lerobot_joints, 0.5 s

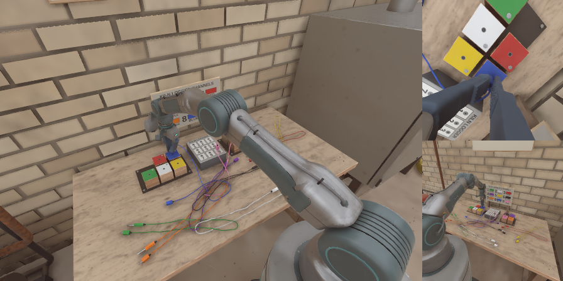R joints -9 68 48 0 61 79, 784 117 97, 5 1 -100, 94 34 5, 7. Torso joints 282. Base. Camera 45 324 760, 66 -40 -64, -54 -84 -3
{"j1.pos": -8.7, "j2.pos": 67.9, "j3.pos": 47.7, "j4.pos": 0.3, "j5.pos": 61.2, "j6.pos": 78.9, "grip.pos": 7, "t1.pos": 282.2, "forward.pos": 0.0, "left.pos": 0.0, "turn_left.pos": 0.0}

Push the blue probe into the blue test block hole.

{"j1.pos": -8.7, "j2.pos": 67.6, "j3.pos": 47.7, "j4.pos": 0.4, "j5.pos": 62.0, "j6.pos": 78.8, "grip.pos": 21, "t1.pos": 282.5, "forward.pos": 0.0, "left.pos": 0.0, "turn_left.pos": 0.0}
